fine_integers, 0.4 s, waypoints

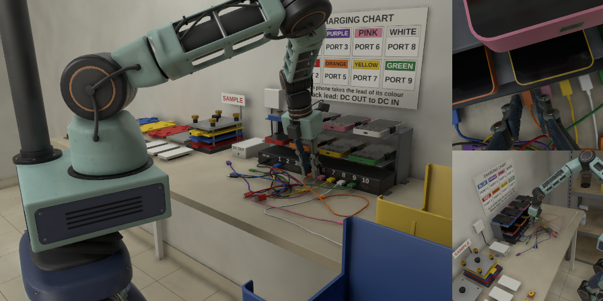R 618 126 35, 29 7 -96, 24 -97 0, 22. Base. Camera -117 -689 417, 47 84 -28, 87 -50 -3
61814,12557,3513,-30457,-3733,-4610,2191,0,0,0

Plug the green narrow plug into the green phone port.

59689,13672,6104,-29958,-6020,-4386,2192,2,-5,0
